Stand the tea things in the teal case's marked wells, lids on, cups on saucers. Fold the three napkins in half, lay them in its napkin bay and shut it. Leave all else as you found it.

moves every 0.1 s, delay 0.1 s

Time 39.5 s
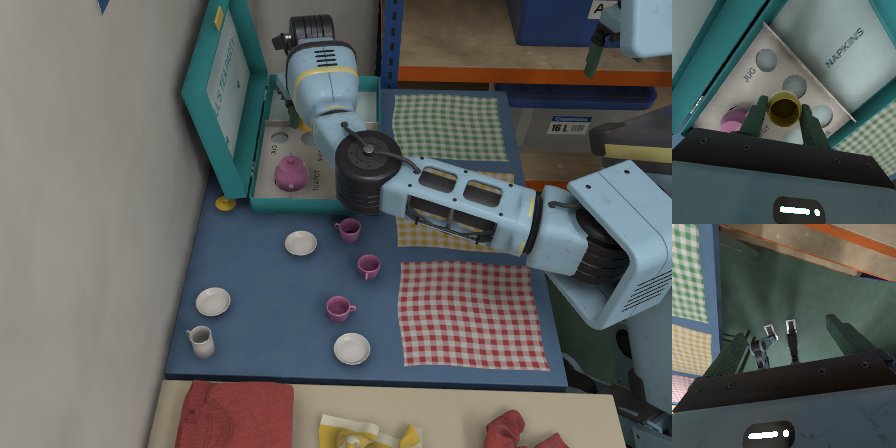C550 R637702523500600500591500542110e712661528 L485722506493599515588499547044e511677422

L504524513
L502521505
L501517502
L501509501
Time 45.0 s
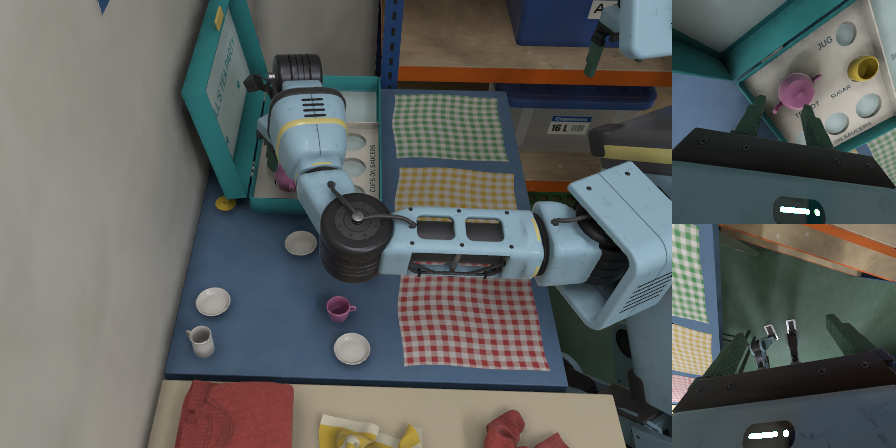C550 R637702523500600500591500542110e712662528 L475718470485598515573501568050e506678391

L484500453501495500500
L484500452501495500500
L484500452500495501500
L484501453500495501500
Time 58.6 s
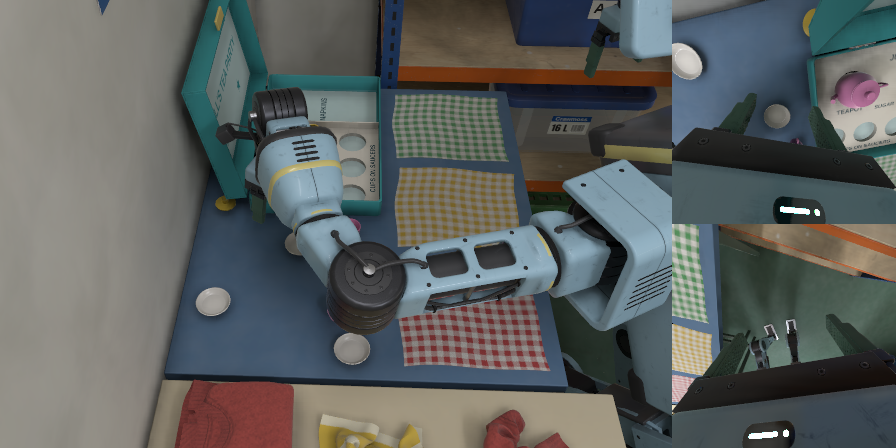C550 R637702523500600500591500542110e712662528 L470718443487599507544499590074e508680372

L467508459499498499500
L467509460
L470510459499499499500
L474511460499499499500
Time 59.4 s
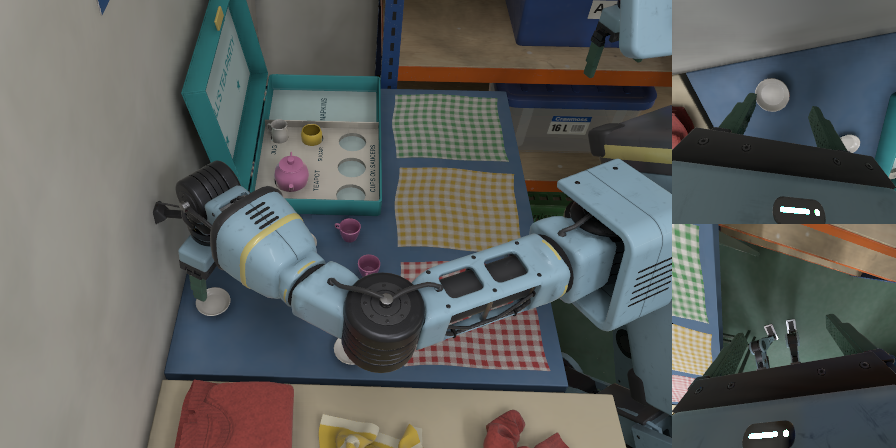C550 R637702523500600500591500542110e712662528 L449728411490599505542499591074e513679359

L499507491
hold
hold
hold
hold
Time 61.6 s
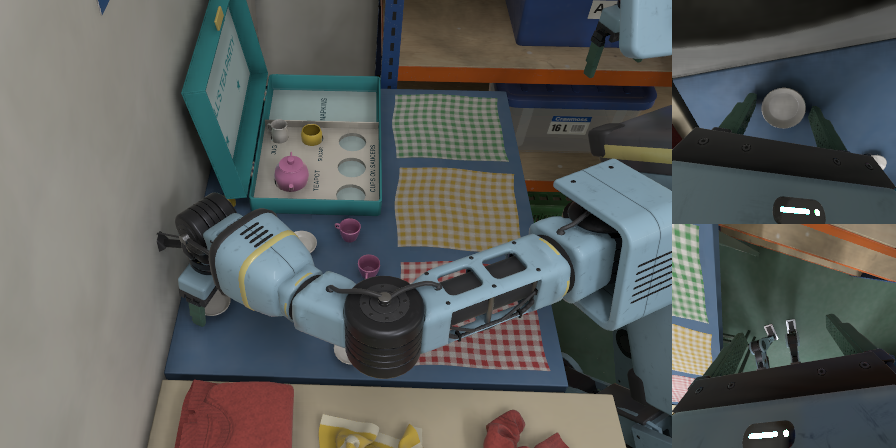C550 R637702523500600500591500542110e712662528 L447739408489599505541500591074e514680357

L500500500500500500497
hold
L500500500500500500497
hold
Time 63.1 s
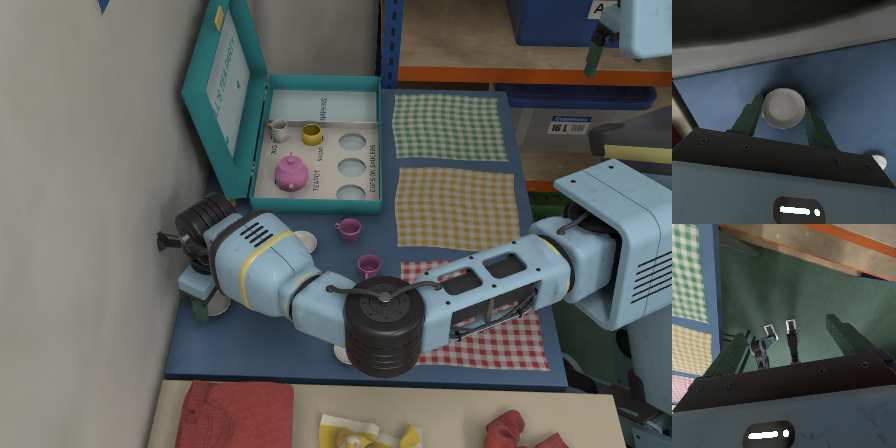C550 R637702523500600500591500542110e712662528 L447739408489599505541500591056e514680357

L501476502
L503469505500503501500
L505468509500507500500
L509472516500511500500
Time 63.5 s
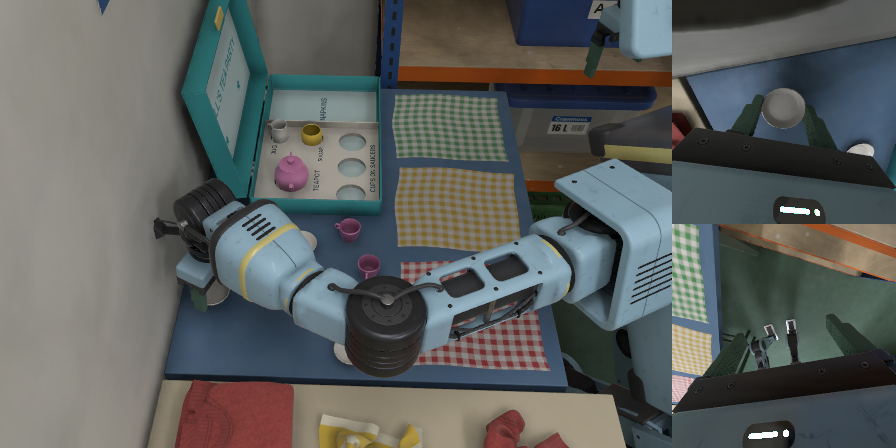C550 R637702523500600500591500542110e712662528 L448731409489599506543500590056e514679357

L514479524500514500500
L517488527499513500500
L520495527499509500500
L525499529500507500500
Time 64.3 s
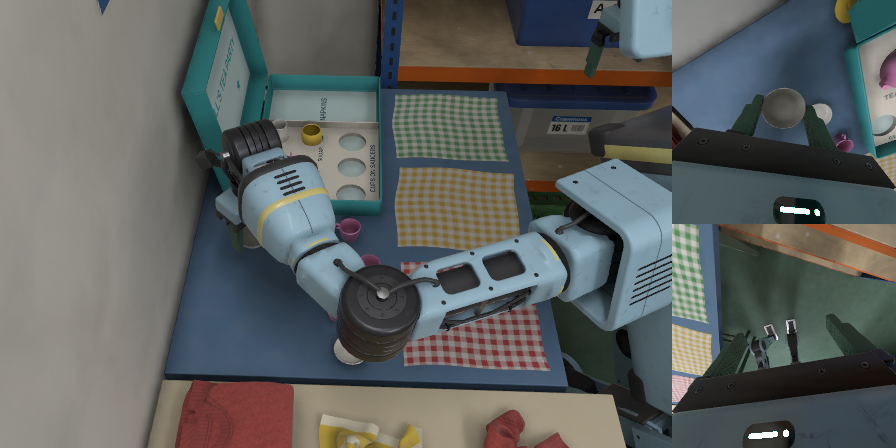C550 R637702523500600500591500542110e712662528 L466721431490599507566501575056e511679362

L535500534500506500500
L534499536500506499500
L533499536500506499500
L531500537500506500500e493502526
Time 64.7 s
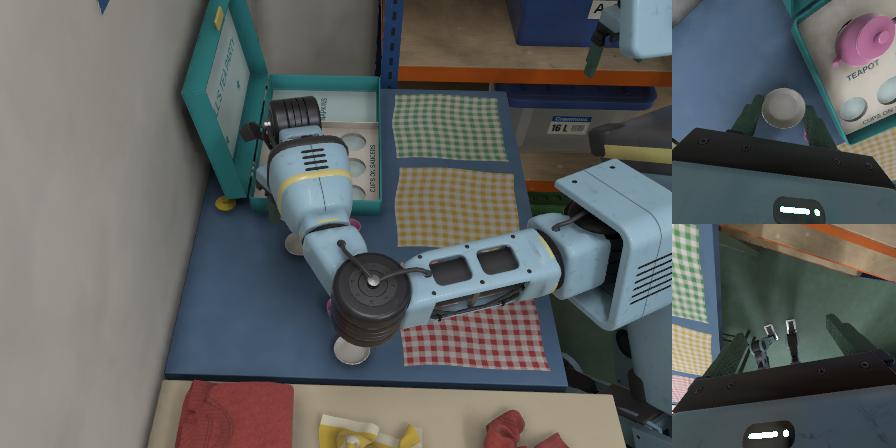C550 R637702523500600500591500542110e712662528 L480720446491599508572501569056e509681369

L527500538500506500500e493500530
L522500539500507500500
L518500539500508500500
L515500542500509500500
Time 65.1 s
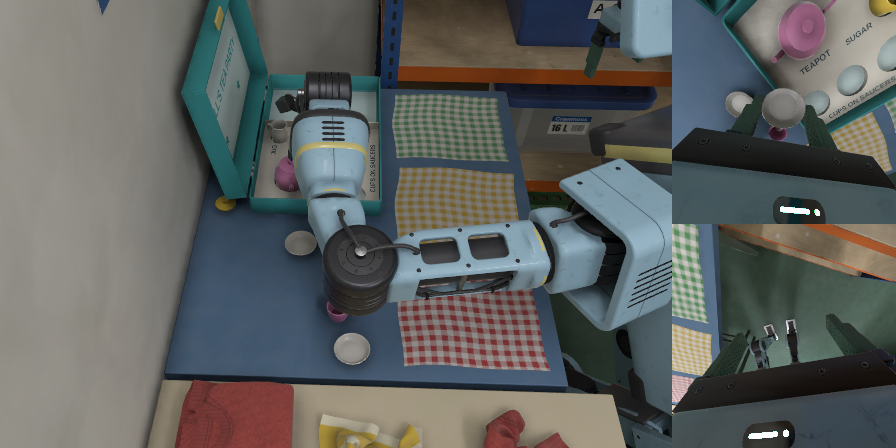C550 R637702523500600500591500542110e712662528 L492720462492599509579501562056e506682382

L513501544501510500500
L511501546501510500500
L510501546500510500500e504500544
L510501545500510500500e506498543
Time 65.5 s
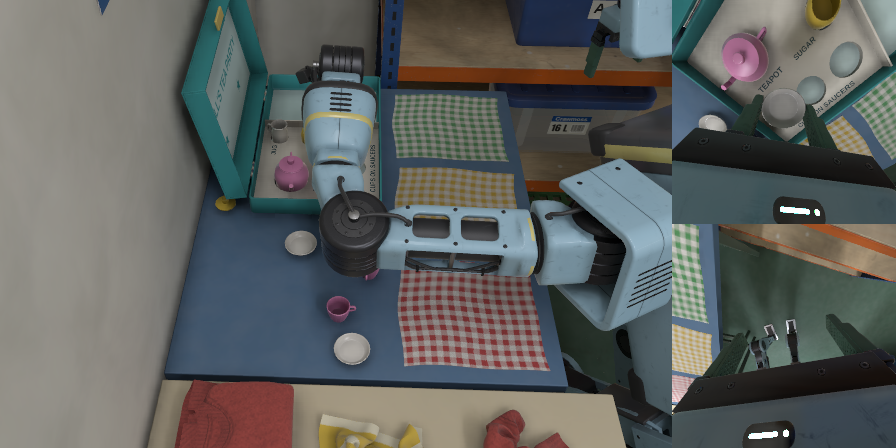C550 R637702523500600500591500542110e712661528 L498721481494599510587500550056e506683400

L510502543500510501500e508498541
L512506539500509501500
L514510535501507501500
L512519526
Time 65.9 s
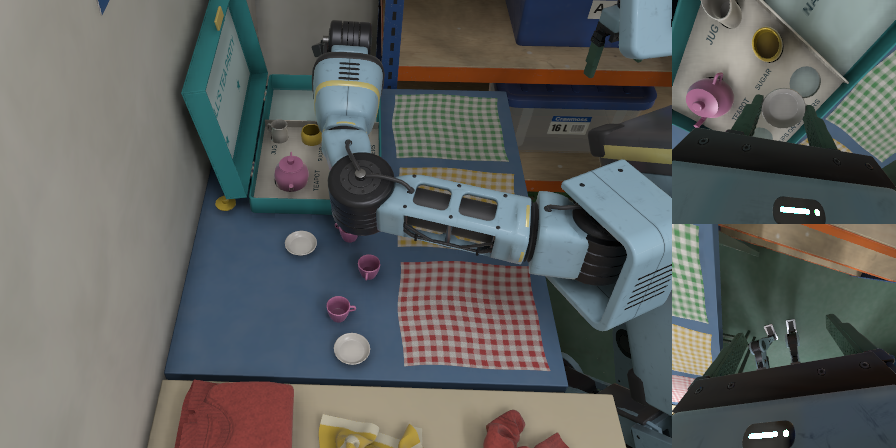C550 R637702523500600500591500542110e712662528 L503722500495599510593501537056e509683419

L509525517
L505525508
L502519503
L501511500
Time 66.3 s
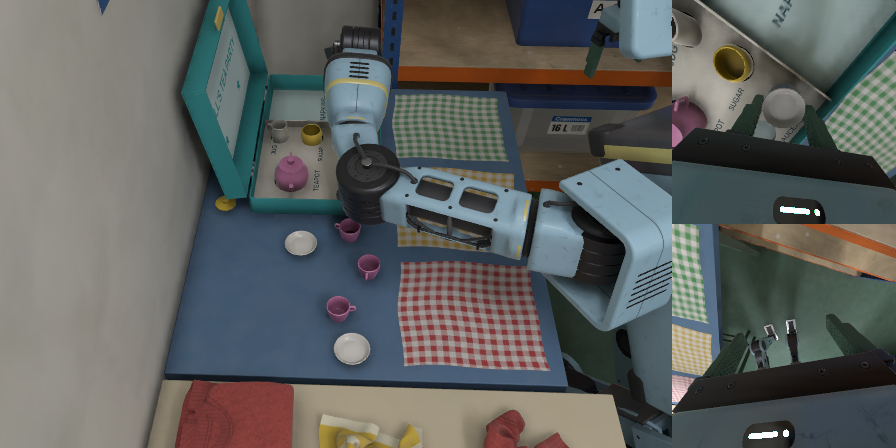C550 R637702523500600500591500542110e712662528 L507732508495599511594501534056e512687425

hold
hold
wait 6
L500501500
L500503500
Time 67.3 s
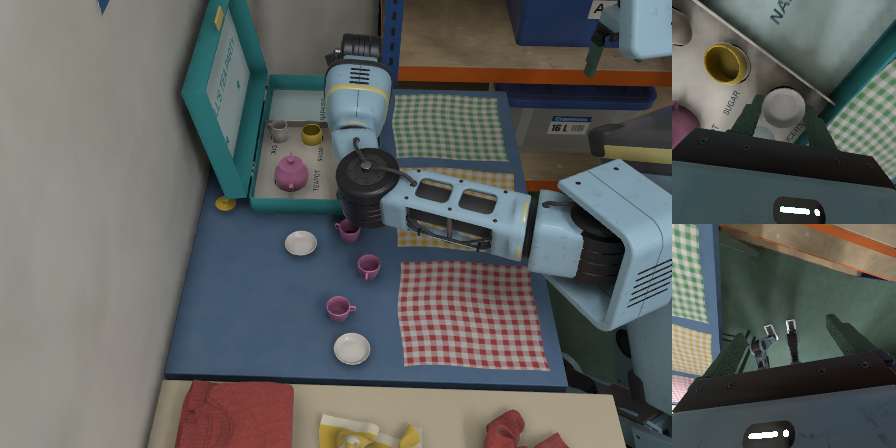C550 R637702523500600500591500542110e712662528 L508734508495599511594501534056e512688425

L500505499
L500505499
L500505500
L500504500
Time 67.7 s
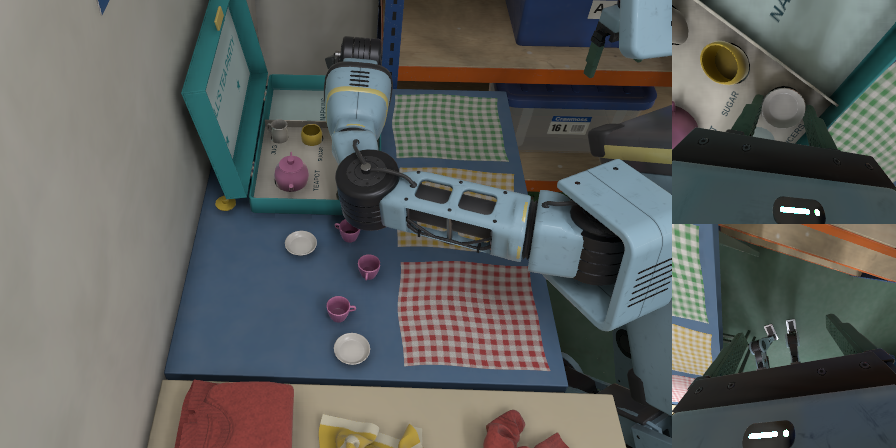C550 R637702523500600500591500542110e712662528 L508736508495599511594501534056e512689425

L500503500
L500502500
hold
L500500500
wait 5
L500500500500500500510
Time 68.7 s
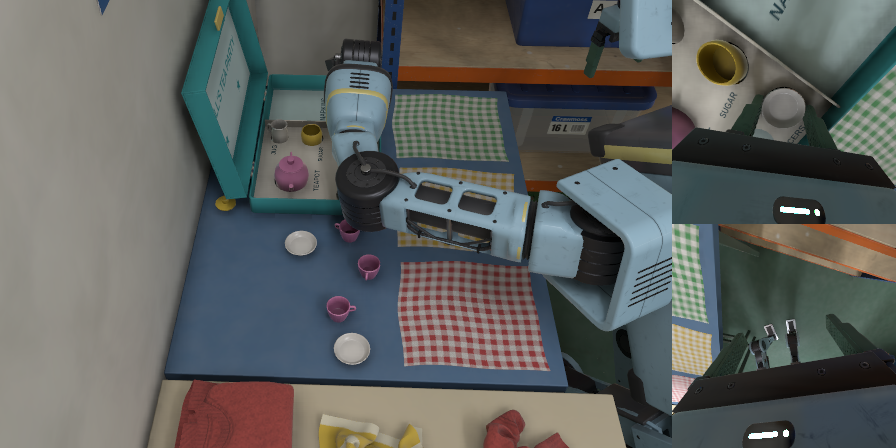C550 R637702523500600500591500542110e712662528 L508737508495599511594501534056e512690425

hold
hold
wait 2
L500497500
L500493499
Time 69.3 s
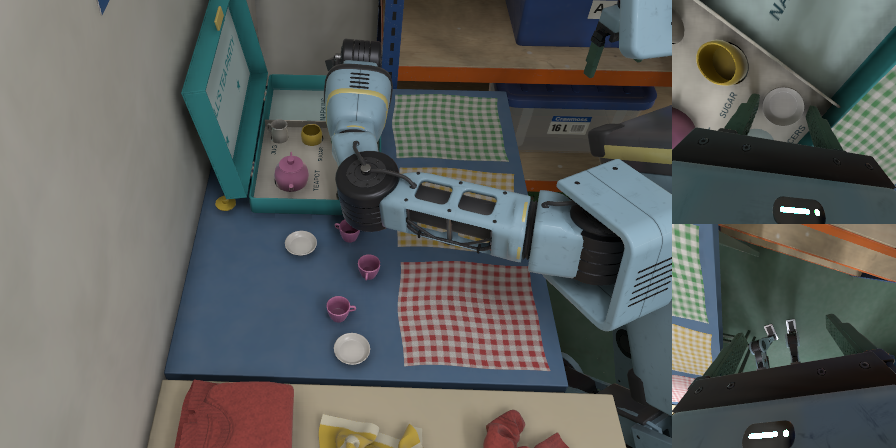C550 R637702523500600500591500542110e712662528 L508737508495599511594501534066e512690425

L501488499
L501485498
L501483498
L500483498
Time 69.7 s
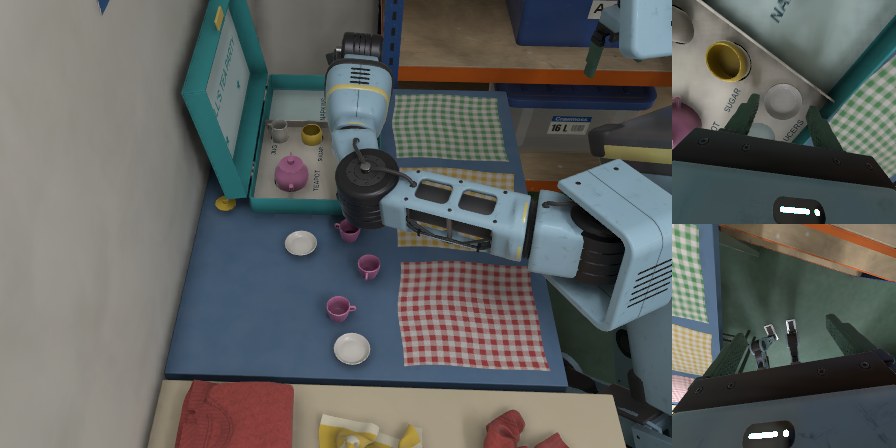C550 R637702523500600500591500542110e712662528 L508733507495599512594501534066e512688425

L500486499
L501491499
L501495499
hold
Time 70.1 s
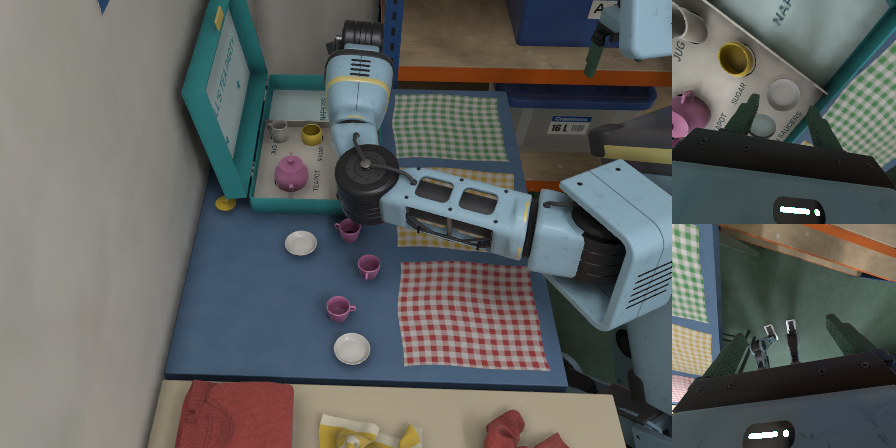C550 R637702523500600500591500542110e712662528 L508727507495599511594501534066e512686425

hold
L496496491499499499503
L492493481499497499508
L489492470499495499500
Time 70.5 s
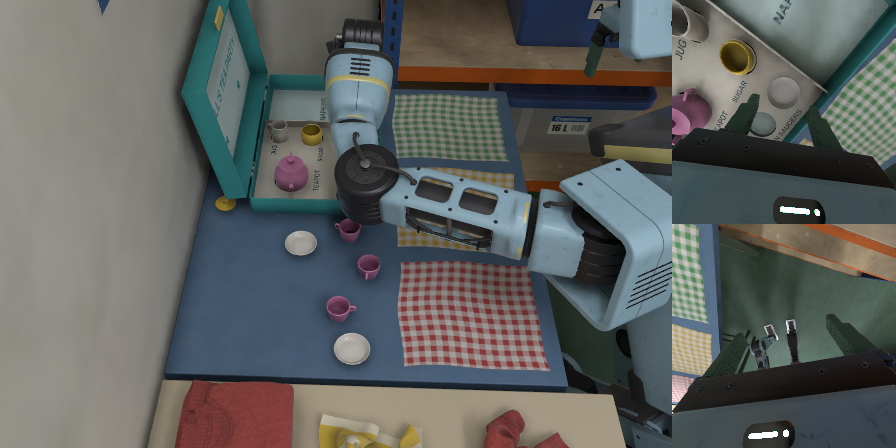C550 R637702523500600500591500542110e712662528 L508726505496599511594500534069e511685424

L487493463498494499500
L485496459498495498500
L485499458498496498500
L485501457498496499500e494495463
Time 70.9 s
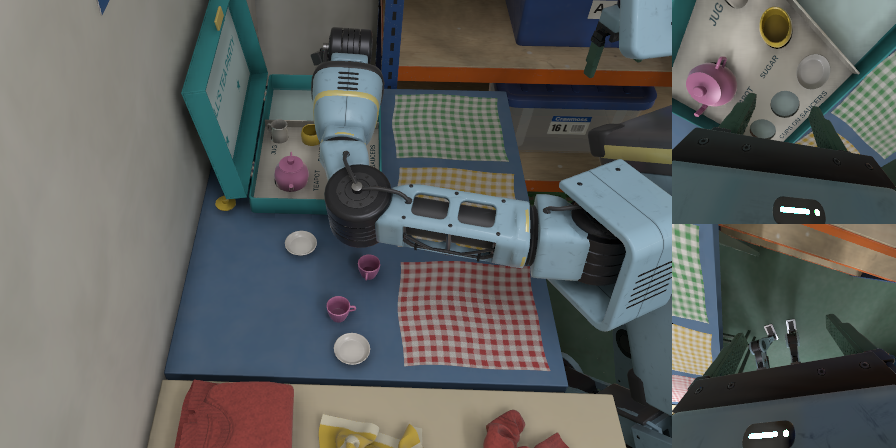C550 R637702523500600500591500542110e712662528 L502722490496600509591500542074e507685410

L484501458498496499500
L484501458498496499500
L484501457498496499500
L485502458499496499500
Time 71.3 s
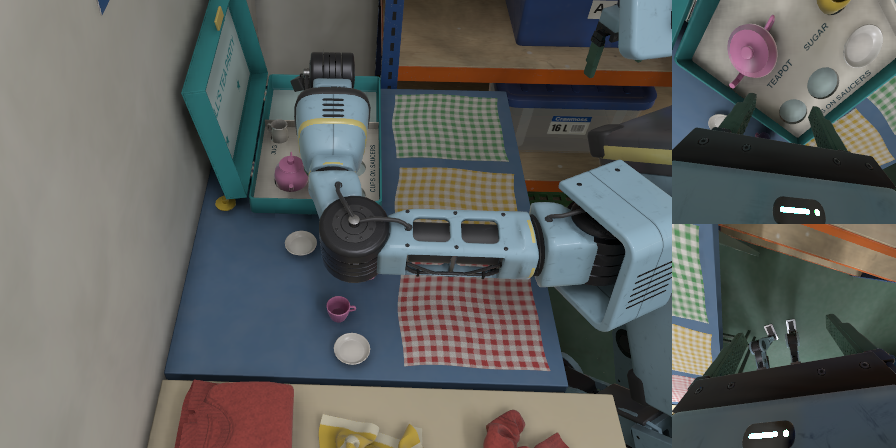C550 R637702523500600500591500542110e712662528 L495723472497600506588500547074e506683394

L485502459499496499500
L485502460498496499500
L486504462498497499500
L488509467499498499500
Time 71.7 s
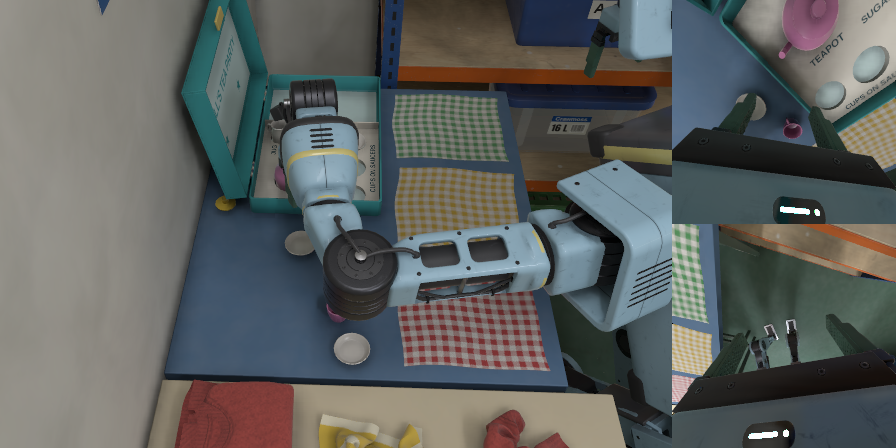C550 R637702523500600500591500542110e712662528 L488723454498600504585500552074e507682378

L490513473
L493514480
L495512486
L497508492
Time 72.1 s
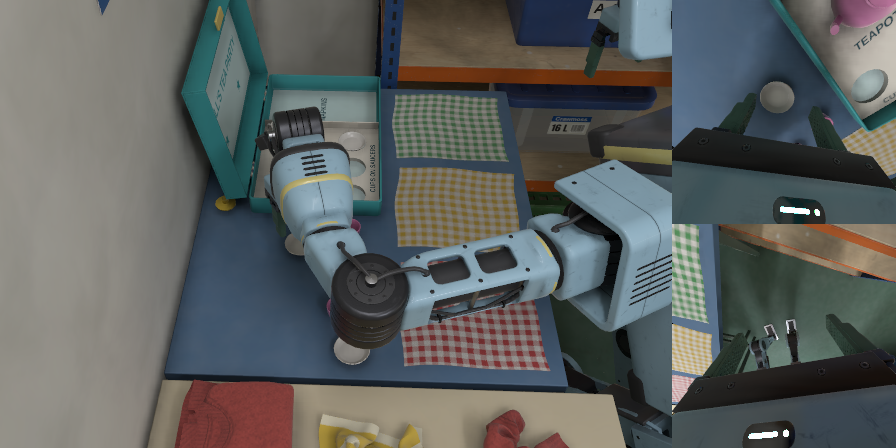C550 R637702523500600500591500542110e712662528 L484728442498600503584500554074e510681367

hold
hold
hold
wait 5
L500503500
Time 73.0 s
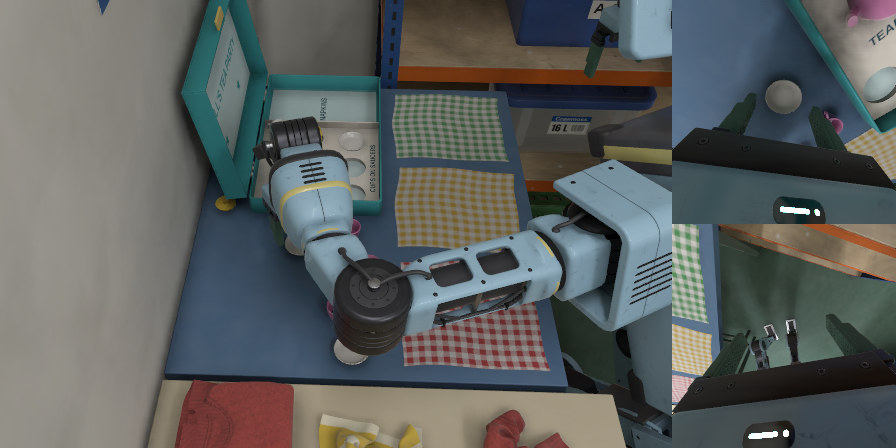C550 R637702523500600500591500542110e712662528 L483730440498600503584500554074e510681366

L500507500
L500511499
L500512499
L500513500
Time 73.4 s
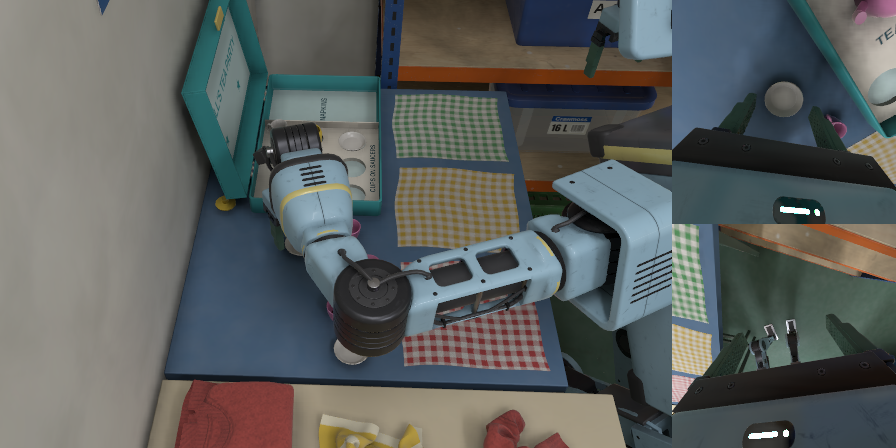C550 R637702523500600500591500542110e712662528 L483734439499600503584500554074e510681366

L500513500
L500510501
L500506501
L500503500
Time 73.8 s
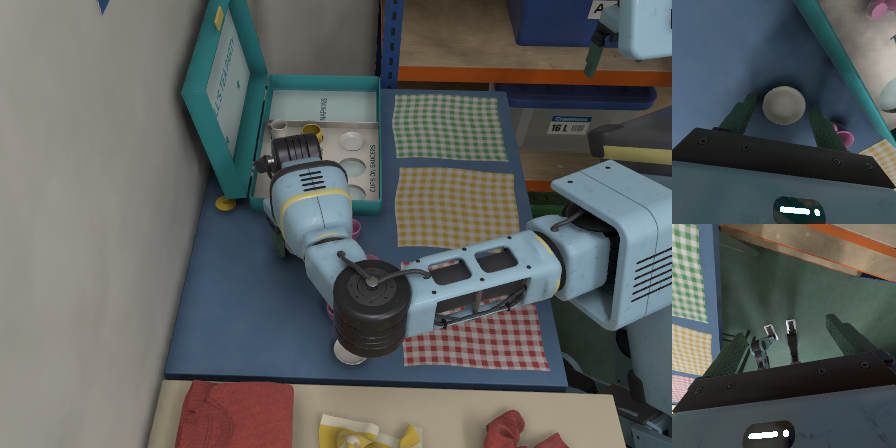C550 R637702523500600500591500542110e712662528 L483738440499600503584500554074e510682366

hold
hold
L500500500500499500497
hold
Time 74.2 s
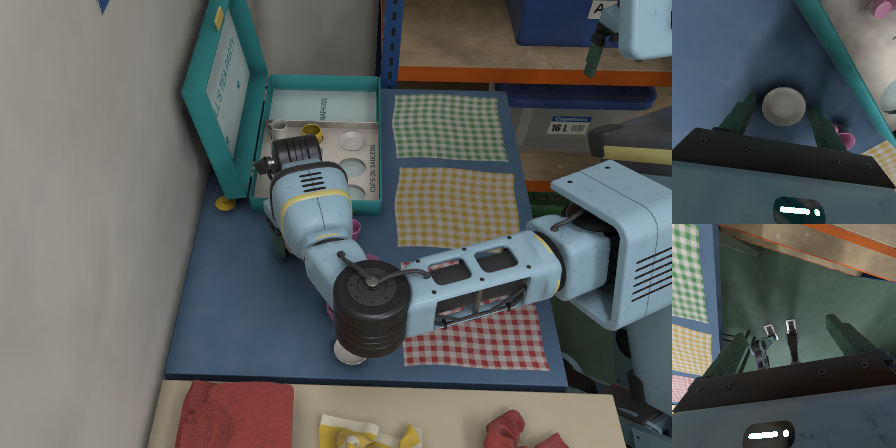C550 R637702523500600500591500542110e712662528 L483739440498600503584500554074e510682366

hold
L500500500500501500497
hold
L500500500500500500497
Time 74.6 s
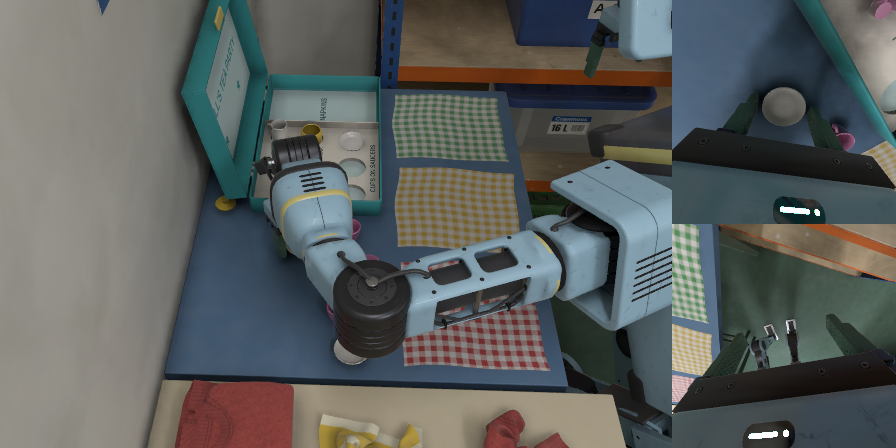C550 R637702523500600500591500542110e712662528 L483739440498600503584500554068e510682366

hold
L500500500500500500497
hold
L500500500500500500497
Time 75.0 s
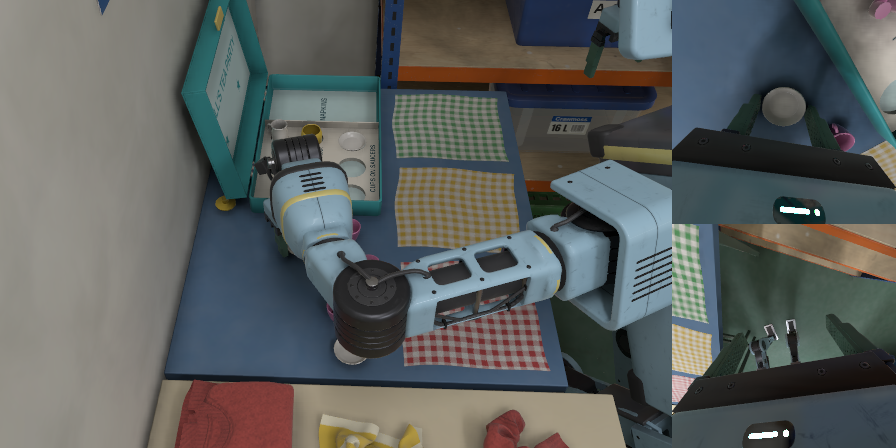C550 R637702523500600500591500542110e712662528 L483739440498600503584500554062e510682366

hold
L500500500500500500497
hold
L500500500500500500497
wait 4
L500490500
L500480501
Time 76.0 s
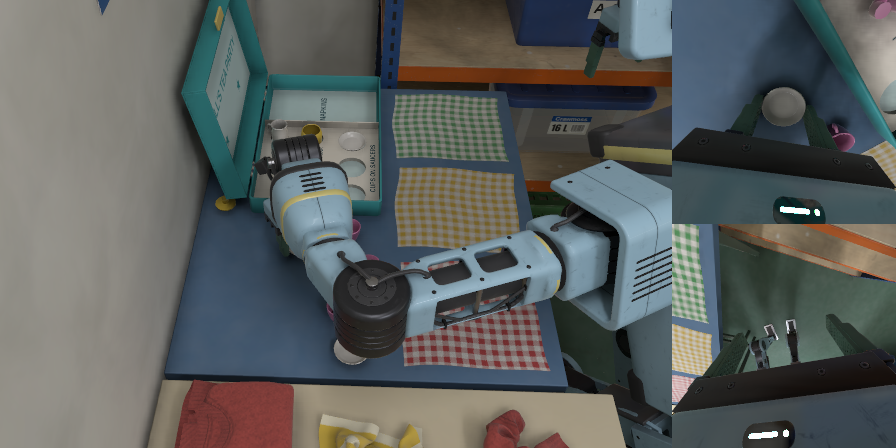C550 R637702523500600500591500542110e712662528 L483739440498600503584500554057e510682366

L502472505
L504469510500502500500
L509472519500504500500
L514478528500505500500
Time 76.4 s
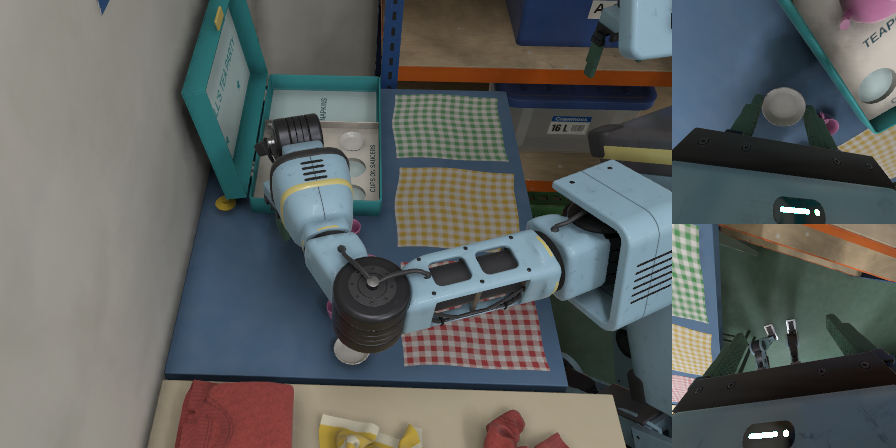C550 R637702523500600500591500542110e712662528 L484728442498600503585500553057e510681367

L517487532500505500500e493501526
L518494533500504501500e494499527
L519498533500504501500
L519499534500505500500
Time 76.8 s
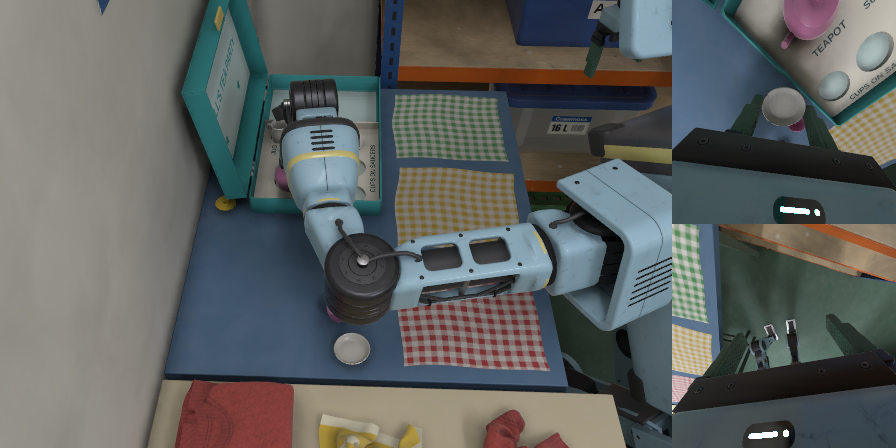C550 R637702523500600500591500542110e712662528 L491721455498600503588500547057e507682379

L518500536500505500500
L516500537500505500500
L515501536500506500500
L514502536501506500500
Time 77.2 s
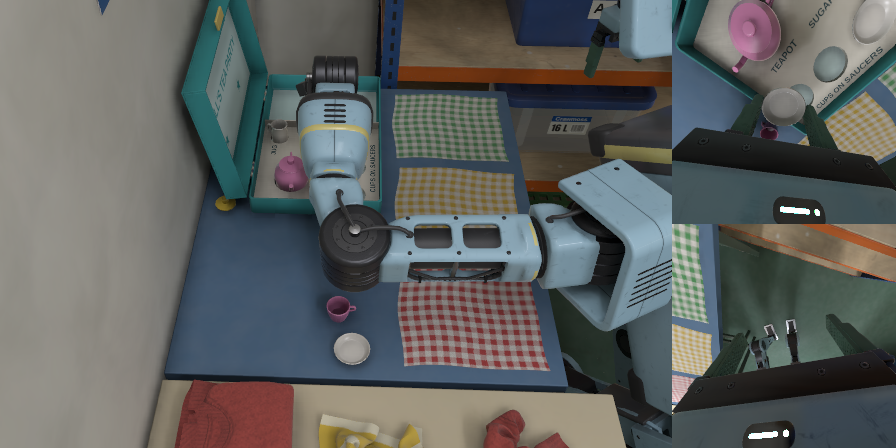C550 R637702523500600500591500542110e712662528 L499721470498600503591500540057e506683393

L514506534501504500500
L513511531500503500500
L510518523
L507523515e502504510
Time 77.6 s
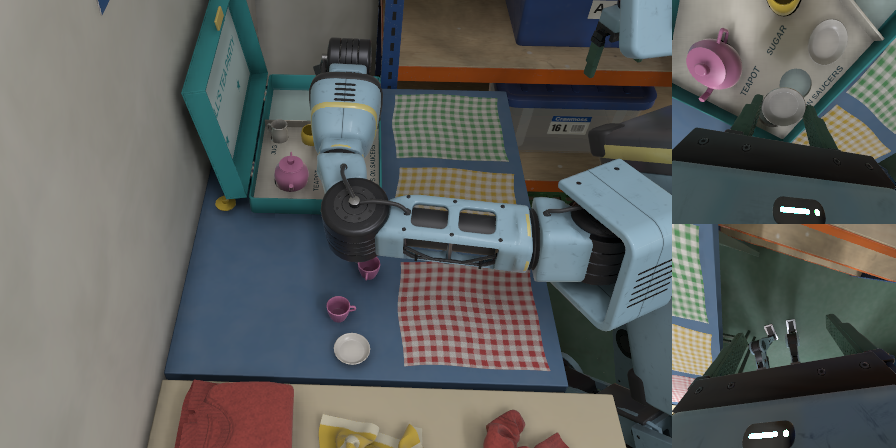C550 R637702523500600500591500542110e712662528 L505724485499600503594500534057e507685407

L504522507e501504503
L501516502
L500509500
hold
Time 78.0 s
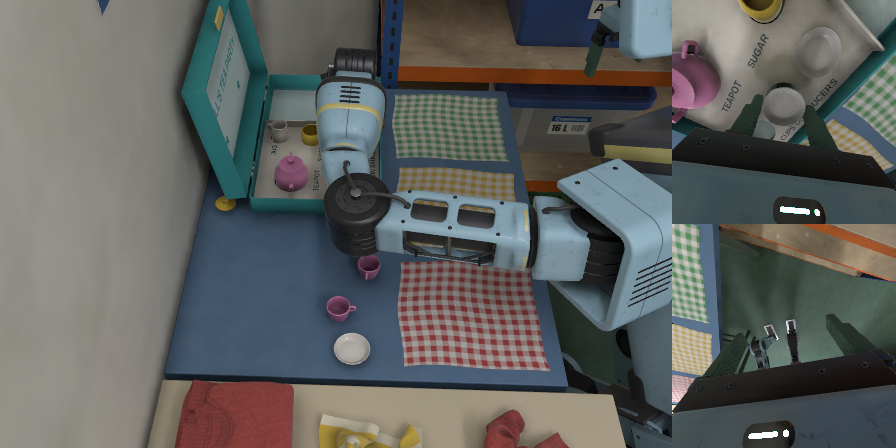C550 R637702523500600500591500542110e712661528 L507733489499600503594500534057e508687411

L500500500
hold
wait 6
L501502500
L501504499
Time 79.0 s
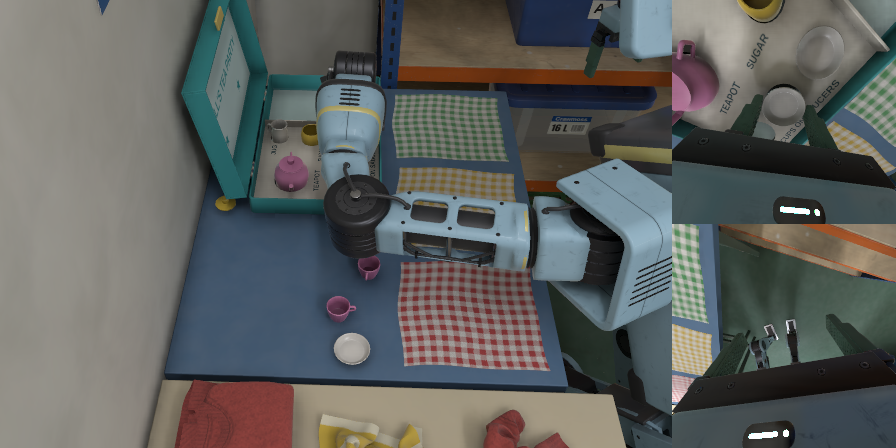C550 R637702523500600500591500542110e712662528 L507733489499600504594500534057e508688410

L501506499
L500506500
L500505500
L500504500
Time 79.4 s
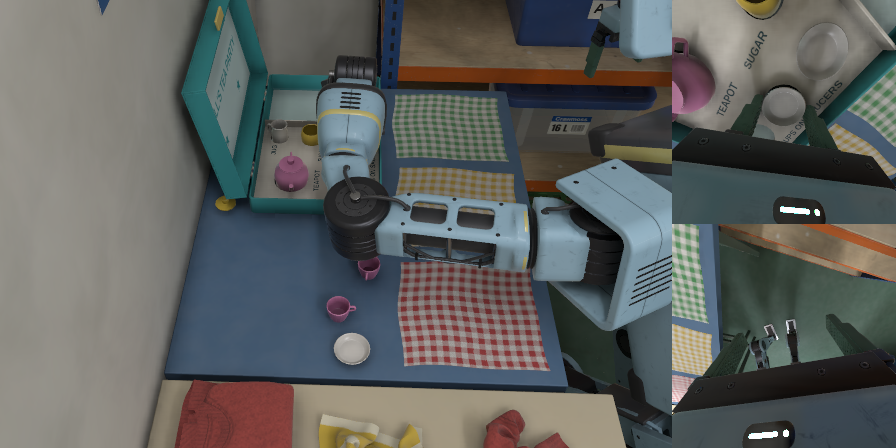C550 R637702523500600500591500542110e712662528 L507736489499600503594500534057e508689410

L500503500
L500502500
hold
L500501500
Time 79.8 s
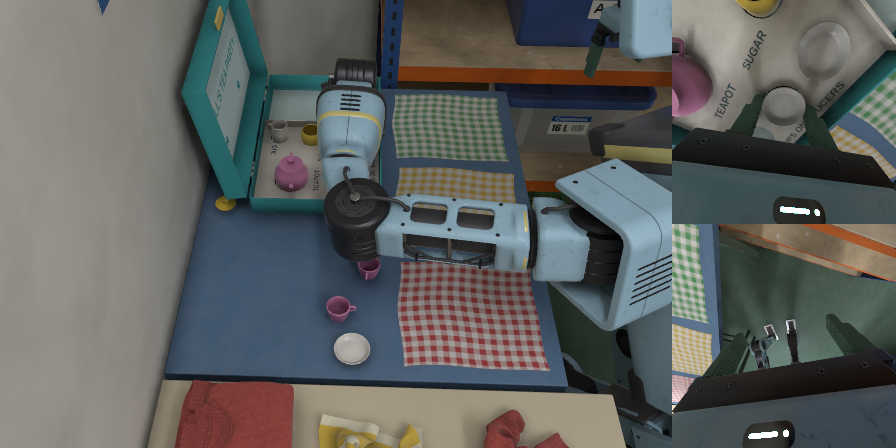C550 R637702523500600500591500542110e712662528 L507737489499600504594500534057e508689410

hold
hold
L500500500500500500509
hold
L500500500
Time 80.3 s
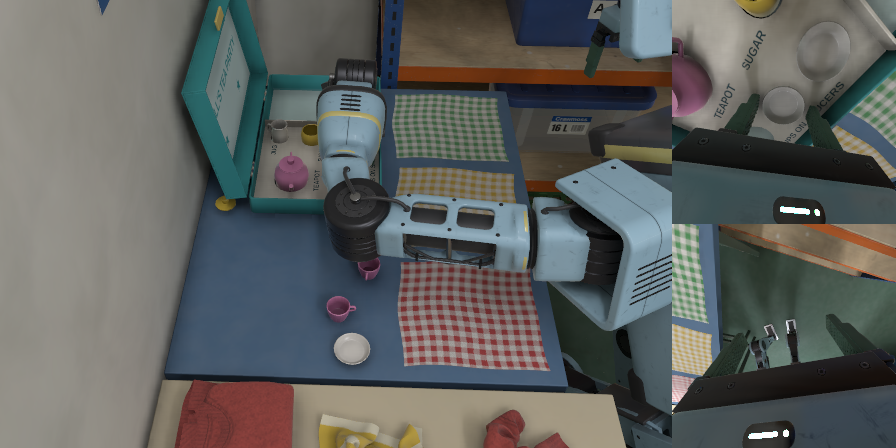C550 R637702523500600500591500542110e712662528 L507737489499600504594500534066e508689410

L500497500
L500493500
L501488500
L501484500
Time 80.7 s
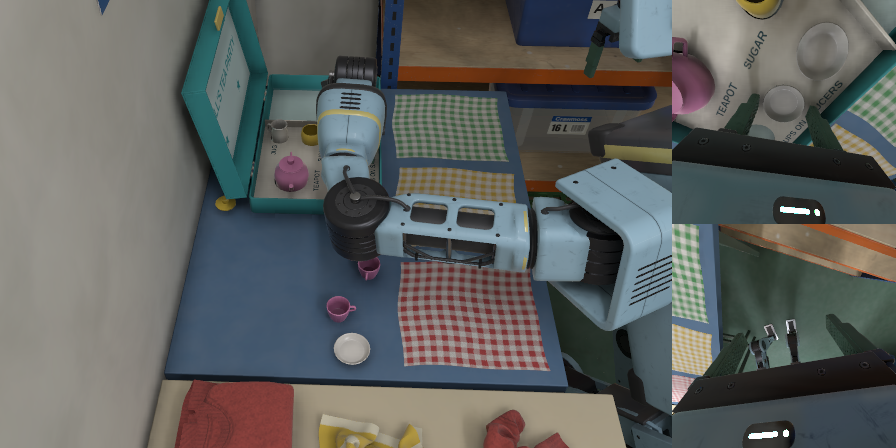C550 R637702523500600500591500542110e712662528 L507735488499600503594500534066e508689410

L500482499
L500483499
L500486500
L500490500
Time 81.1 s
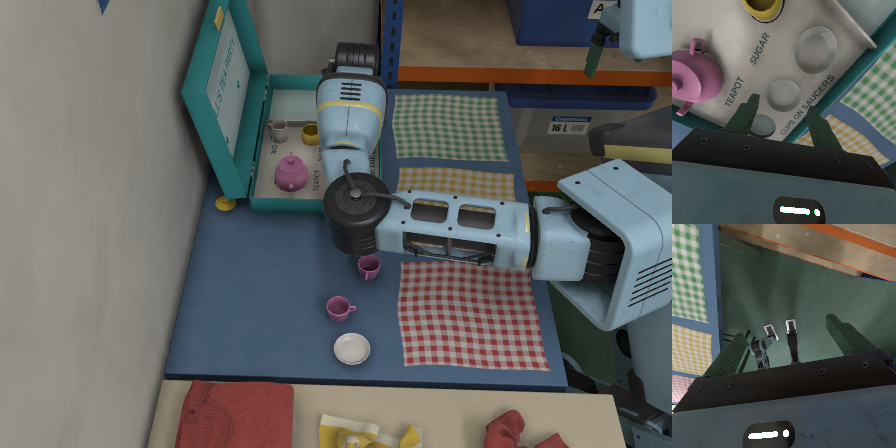C550 R637702523500600500591500542110e712662528 L507728488499600504594500534066e508687410

hold
L500499500
hold
hold
L500496489500497500504
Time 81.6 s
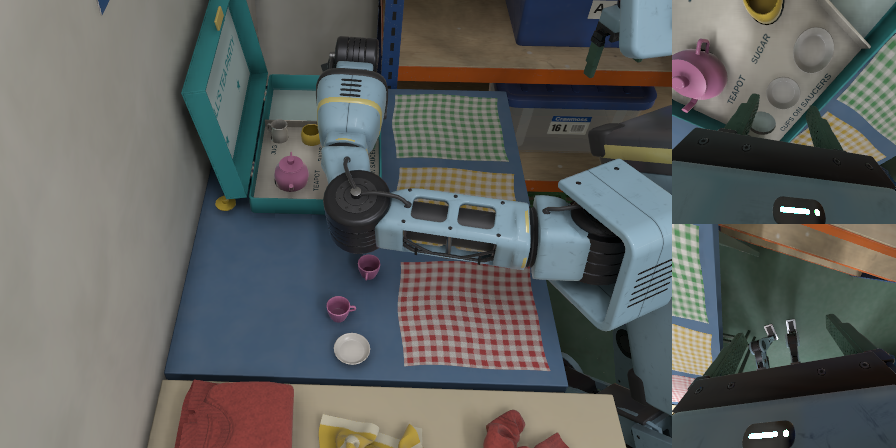C550 R637702523500600500591500542110e712662528 L507726488499600504594500534066e508686411

L500492476500495500508
L499491463500493500500
L499493455500493500500
L500497450500494499500
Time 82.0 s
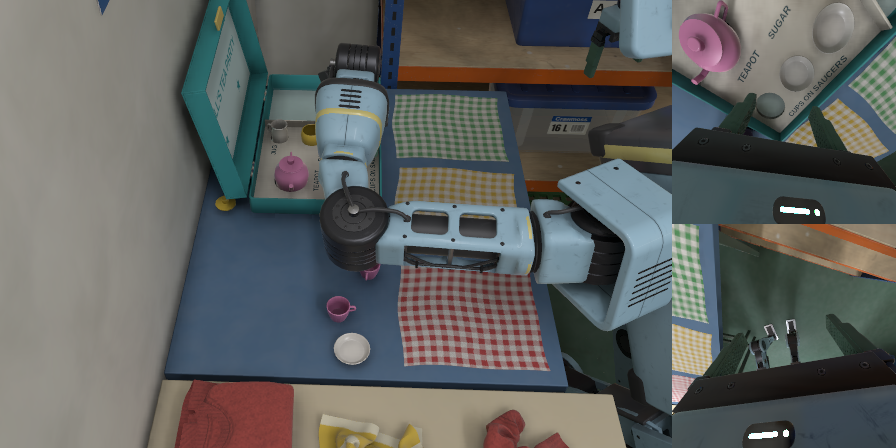C550 R637702523500600500591500542110e712662528 L507723476498600504591501541074e506685402

L500499449500495499500
L499500449499496499500
L499500448499496499500
L500500448500496499500
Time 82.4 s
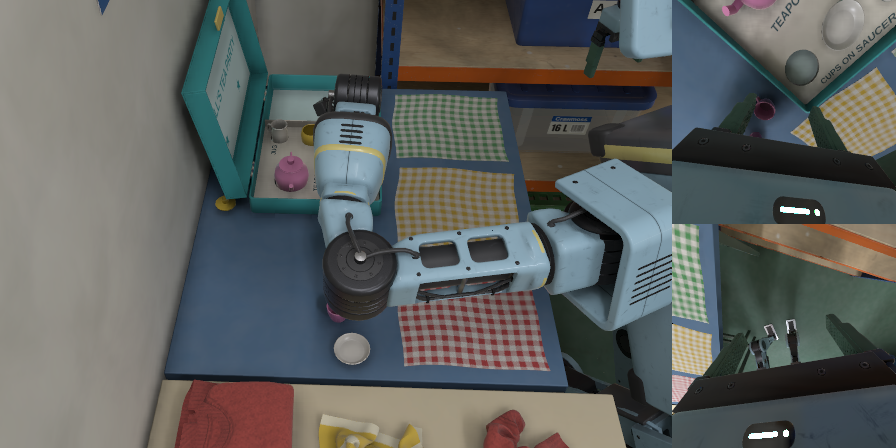C550 R637702523500600500591500542110e712662528 L507722454498600503588500548074e507683380

L500500448500496500500
L499500448499496500500e521489449
L499500448500497499500e526491451
L499500448500497499500e530494451
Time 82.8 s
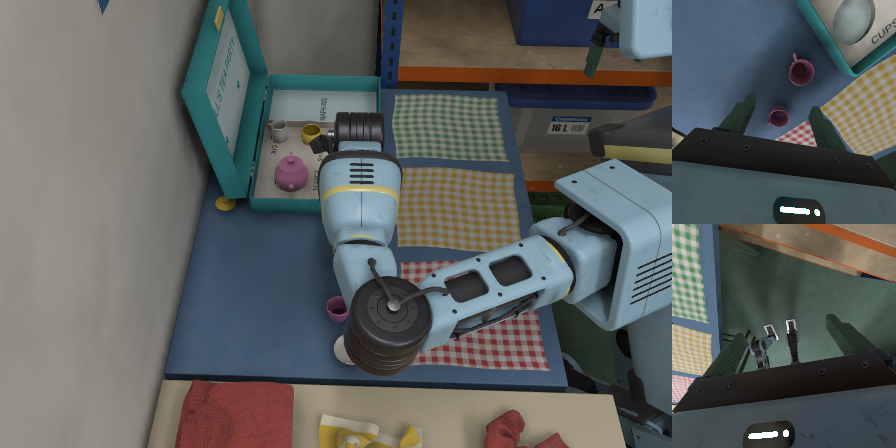C550 R637702523500600500591500542110e712662528 L506722431497600503585501553074e514678356

L499500449500496500500
L499500451500496500500
L499500452499496500500
L499500452499496499500e537497466
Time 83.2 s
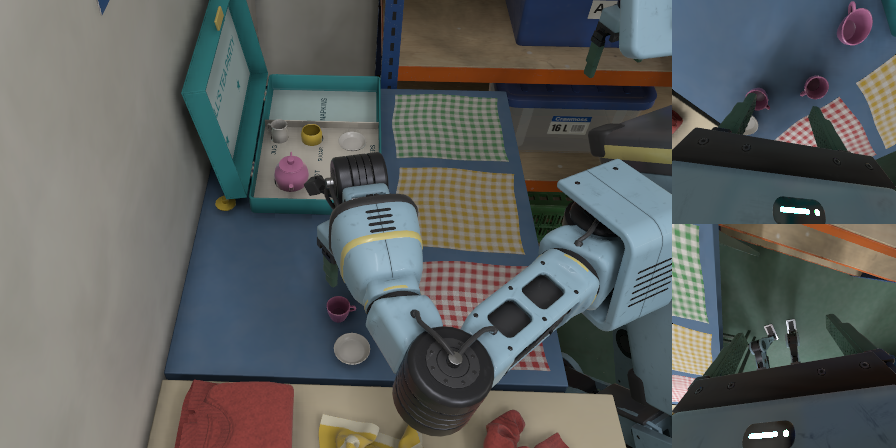C550 R637702523500600500591500542110e712662528 L506722409497600503582500557074e528674336

L499502454500496499500e536499472
L499506460e533499477
L500511467500499501500e528499483
L500514475e522501487
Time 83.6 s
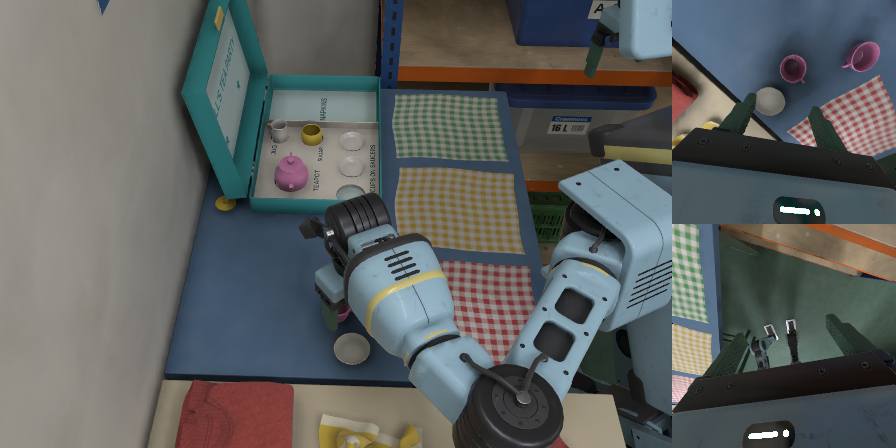C550 R637702523500600500591500542110e712662528 L505724391498600503579500561074e544673323

L500514483e514502492
L499509491
hold
L500500499
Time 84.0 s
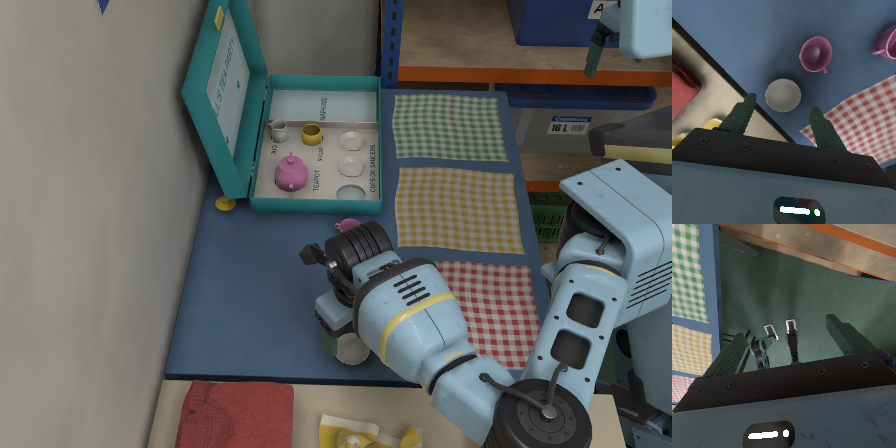C550 R637702523500600500591500542110e712662528 L505729384497600503579500561074e551674319

hold
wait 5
L500503501
L500508501
L500512501500500499500
